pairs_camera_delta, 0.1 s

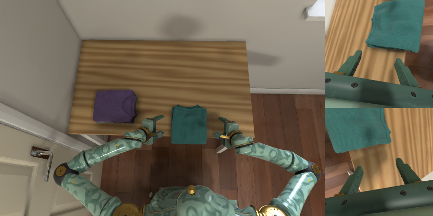R 280 92 1125, -22 -28 93, 1 -96 -28, 74. L -7 82 1130, 55 -24 80, -1 95 30, 74. Base. Camera 2015, -3 -31 -95

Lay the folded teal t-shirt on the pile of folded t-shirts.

R: position x=+1 y=+13 z=+5 rotation rx=+6.7 ry=+0.9 rz=+0.0 | L: position x=-1 y=+18 z=+6 rotation rx=+6.7 ry=+1.1 rz=+0.5 | base forward=+0 left=+0 turn_left=+0.0
